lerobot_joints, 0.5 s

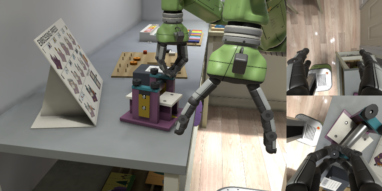R joints -50 11 66 38 114 155 139, 397 184 936, -1 0 -100, 91 42 -1, 0, tips 19 -3 145, 18 6 146, -18 6 148, -18 -2 144. L joints 69 -18 90 50 127 138 -125, 246 629 969, 8 23 -97, 99 -7 7, 126, tips 18 74 147, 18 -74 147, -18 -74 147, -18 74 147. Torso joints 672. Base. Camera 276 1134 1229, 20 -91 -36, -98 -22 0
{"right_j1.pos": -50.2, "right_j2.pos": 10.9, "right_j3.pos": 66.3, "right_j4.pos": 38.1, "right_j5.pos": 114.0, "right_j6.pos": 155.1, "right_j7.pos": 139.1, "right_grip.pos": 0, "right_thumb_x.pos": 19.4, "right_thumb_y.pos": -2.7, "right_thumb_z.pos": 145.3, "right_index_x.pos": 18.4, "right_index_y.pos": 6.0, "right_index_z.pos": 146.1, "right_middle_x.pos": -18.4, "right_middle_y.pos": 6.0, "right_middle_z.pos": 147.5, "right_ring_x.pos": -18.4, "right_ring_y.pos": -2.0, "right_ring_z.pos": 143.9, "left_j1.pos": 68.9, "left_j2.pos": -17.7, "left_j3.pos": 90.4, "left_j4.pos": 49.5, "left_j5.pos": 127.4, "left_j6.pos": 137.8, "left_j7.pos": -125.0, "left_grip.pos": 100, "left_thumb_x.pos": 18.4, "left_thumb_y.pos": 74.0, "left_thumb_z.pos": 146.6, "left_index_x.pos": 18.4, "left_index_y.pos": -74.1, "left_index_z.pos": 146.5, "left_middle_x.pos": -18.4, "left_middle_y.pos": -74.1, "left_middle_z.pos": 146.5, "left_ring_x.pos": -18.4, "left_ring_y.pos": 74.1, "left_ring_z.pos": 146.5, "t1.pos": 671.7, "forward.pos": 0.0, "left.pos": 0.0, "turn_left.pos": 0.0}

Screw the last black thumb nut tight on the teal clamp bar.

{"right_j1.pos": -50.1, "right_j2.pos": 12.0, "right_j3.pos": 62.7, "right_j4.pos": 42.2, "right_j5.pos": 110.1, "right_j6.pos": 159.5, "right_j7.pos": 162.4, "right_grip.pos": 0, "right_thumb_x.pos": 18.4, "right_thumb_y.pos": 16.8, "right_thumb_z.pos": 132.9, "right_index_x.pos": 18.4, "right_index_y.pos": -24.9, "right_index_z.pos": 125.6, "right_middle_x.pos": -18.4, "right_middle_y.pos": -27.3, "right_middle_z.pos": 124.5, "right_ring_x.pos": -18.4, "right_ring_y.pos": 23.6, "right_ring_z.pos": 127.1, "left_j1.pos": 68.9, "left_j2.pos": -17.7, "left_j3.pos": 90.5, "left_j4.pos": 49.4, "left_j5.pos": 127.3, "left_j6.pos": 138.0, "left_j7.pos": -125.1, "left_grip.pos": 100, "left_thumb_x.pos": 18.4, "left_thumb_y.pos": 74.0, "left_thumb_z.pos": 146.6, "left_index_x.pos": 18.4, "left_index_y.pos": -74.1, "left_index_z.pos": 146.5, "left_middle_x.pos": -18.4, "left_middle_y.pos": -74.1, "left_middle_z.pos": 146.5, "left_ring_x.pos": -18.4, "left_ring_y.pos": 74.1, "left_ring_z.pos": 146.5, "t1.pos": 670.9, "forward.pos": 0.0, "left.pos": 0.1, "turn_left.pos": 0.0}
